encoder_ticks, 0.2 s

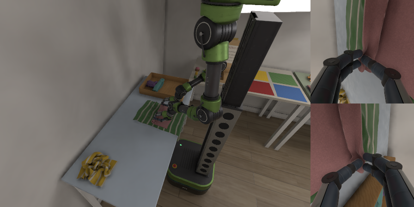R joints -39 -21 85 -12 -52 46, 372 -102 851, 82 -1 -57, 57 0 82, 0, tips 0 -8 146, 12 10 148, -12 7 148. L joints -40 -20 84 -12 -53 47, 376 91 851, 82 0 -57, -57 0 -82, 0, tips 0 6 146, 12 -8 148, -12 -8 148. Torso joints 844. Base. Camera 74 888 1760, 27 -70 -66, -93 -36 0
1605,1808,3012,1908,1451,2568,0,0,-8,146,12,10,148,-12,7,148,1588,1823,3001,1906,1448,2581,0,0,6,146,12,-8,148,-12,-8,148,844,0,0,2048

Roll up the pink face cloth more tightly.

1579,1794,3025,1850,1482,2629,0,0,11,137,12,-6,141,-12,-9,140,1566,1809,3015,1853,1477,2636,0,0,-14,136,12,8,141,-12,9,140,844,0,0,2048
